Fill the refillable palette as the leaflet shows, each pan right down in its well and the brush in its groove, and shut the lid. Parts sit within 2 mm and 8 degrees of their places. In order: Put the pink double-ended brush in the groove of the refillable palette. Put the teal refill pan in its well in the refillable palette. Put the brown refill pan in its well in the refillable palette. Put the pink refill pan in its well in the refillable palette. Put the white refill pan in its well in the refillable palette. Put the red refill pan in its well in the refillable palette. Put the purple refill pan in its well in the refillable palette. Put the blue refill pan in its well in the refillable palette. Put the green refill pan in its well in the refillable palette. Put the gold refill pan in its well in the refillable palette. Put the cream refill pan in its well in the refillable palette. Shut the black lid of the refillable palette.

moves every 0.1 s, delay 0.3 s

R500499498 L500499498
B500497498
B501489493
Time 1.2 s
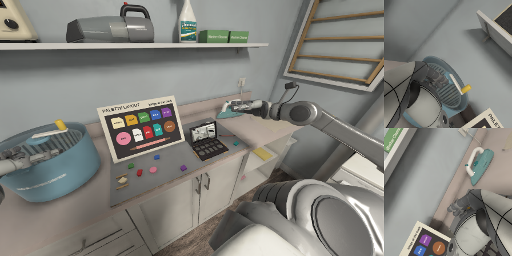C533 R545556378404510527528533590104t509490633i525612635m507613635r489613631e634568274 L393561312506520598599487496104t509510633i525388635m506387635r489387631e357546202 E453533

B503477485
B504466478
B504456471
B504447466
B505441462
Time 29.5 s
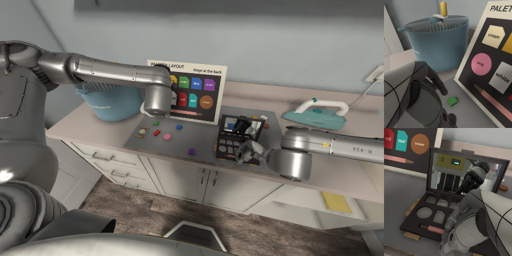C547 R549626323456589510526502597000t518541622i519560623m507548573r489545564e644558267 L462599363521588542590500456023t515477622i517422624m507453580r489457571e393533329 E511547

Ri499505501m499500505r500499504
R500498499501500499500i499504501r500499503
R500495499502500499500t500501500i499500500
R502491499502502499500t501506499i501495499m500500498r500500498
R507487500501506500500i501493498m500500496r500500497
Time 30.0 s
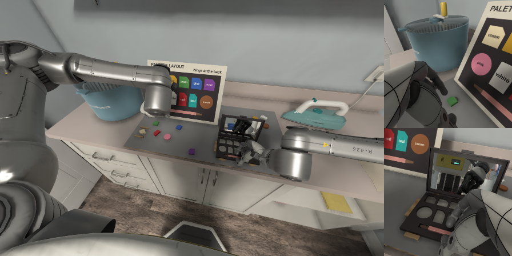C547 R549626323456589510526502597006t517534622i519567623m507546577r489544569e645558268 L462599363521588542590500456023t515477622i517422624m507453580r489457571e394533329 E511547

R516485501500512500500t500505499r500500497
R525487502500519500500t500499501i500501501m500500503r500500503
R535492503500528499500t499497501i499503502m500500502
R543496503500534499500m500500502r500500503e499501499
R546498498500537499500m500501502
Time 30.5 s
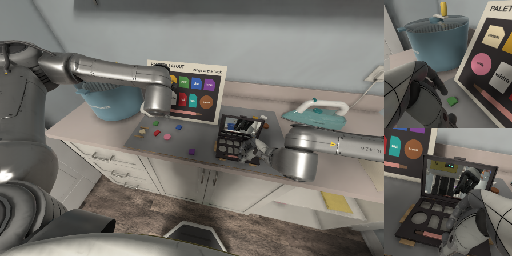C547 R552621323458589515534500594001t518538621i519563622m507547576r489543568e645555266 L462599363521588542590500456023t515477622i517422624m507453580r489457571e393533329 E511547

R545499491500539499500
R543501481499539499500m500500502
R541501475499538499500m500500501
R536502474499534498500e498508503
R529502476499529498500e497500507
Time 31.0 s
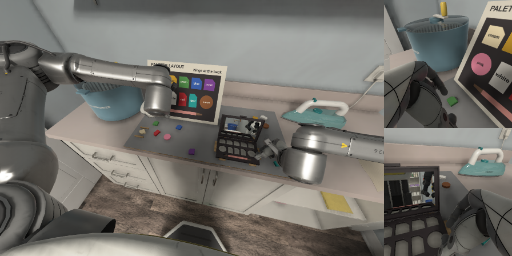C547 R574619324472589535579501561005t517535622i518567624m507547579r489543571e646556263 L461599363521588542590500456023t515477622i517422624m507453580r489457571e393533329 E511547

R520503483499521498500e498495508
R513502489499513499500e498497504
R506501494499507499500e499499504
hold
hold
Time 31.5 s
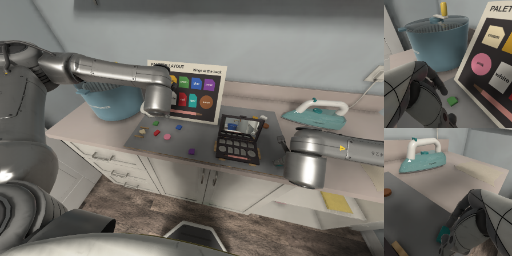C547 R591620313494590544599501512005t517535622i518567624m507547580r489543571e646557263 L461599363520588542590500456023t515477622i517422624m507453580r489457571e393533329 E511547

hold
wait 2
R500500499
hold
R500500499
hold
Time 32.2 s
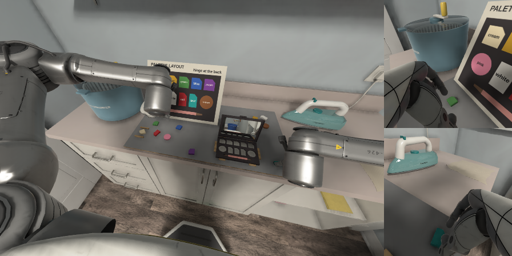C547 R593621312498590543600500505005t517535622i518567624m507547580r489543571e646557264 L461599363521588542590500456023t515477622i517422624m507453580r489457571e393533329 E511547

hold
R500500501t500497500i500503500
R500502503t499493500i499506500e500495504
R499504505501499501500t498490500i499509499e498495504
R499506506t498489500i498510499e497496505
R499506506t499491500i499509500e497500505
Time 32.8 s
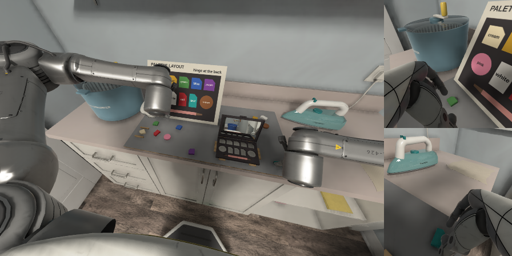C547 R593621312498590543600500505007t517534622i518568624m507547580r489543571e646557264 L462599363521588542590500456023t515477622i517422624m507453580r489457571e393533329 E511547

R499506506t499494500i499506500e498501505
R499506504e497504504
R499507503
R499506502
R499504501
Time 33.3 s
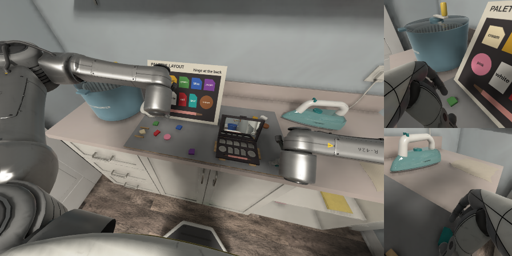C547 R593625316497590544600501506027t515521622i516581624m507547580r489543571e645556266 L461599363521588542590500456023t515477622i517422624m507453580r489457571e393533329 E511547

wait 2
R500499499
hold
Rt500502500i500498500
Rt501506500i501495500
hold
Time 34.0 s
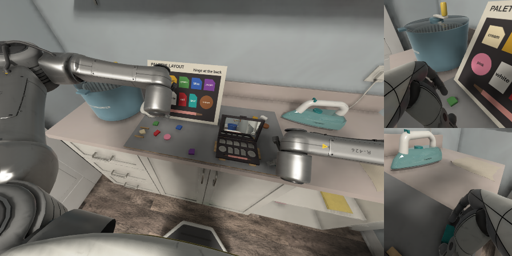C547 R593627317497590544600501506028t515520622i516582624m507547580r489543571e644557267 L462599363521588542590500456023t515477622i517422624m507453580r489457571e393533329 E511547

Ri501495500
Rt501504500i501495500
Rt501505500i500495500
Ri500495500
Rt500501499i500498499
Rt500504498i501496498m500500497r500500497
